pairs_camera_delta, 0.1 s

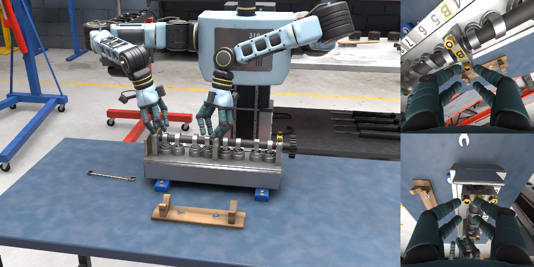R -126 -22 1326, 30 89 36, 13 -41 90, 20, tips 18 -18 131, 19 19 131, -19 18 131, -19 -18 131. L 36 -3 1285, -19 96 19, 76 27 -59, 20, tips 18 18 131, 19 -18 131, -19 -18 131, -19 19 131. Base. Camera 1516, -1 -91 -41

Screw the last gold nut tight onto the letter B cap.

R: position x=+0 y=-2 z=+5 rotation rx=-0.1 ry=-19.0 rz=-8.9 grip=-1 thumb thumb_x=+0 thumb_y=+0 thumb_z=+0 index index_x=+0 index_y=+0 index_z=+0 middle middle_x=+0 middle_y=+0 middle_z=+0 ring ring_x=+0 ring_y=+0 ring_z=+0 | L: position x=+0 y=+0 z=+0 rotation rx=+0.0 ry=+0.1 rz=+0.0 grip=+1 thumb thumb_x=+0 thumb_y=-1 thumb_z=+0 index index_x=+0 index_y=+1 index_z=+0 middle middle_x=+0 middle_y=+0 middle_z=+0 ring ring_x=+0 ring_y=+0 ring_z=+0 | base forward=+0 left=+0 turn_left=+0.0
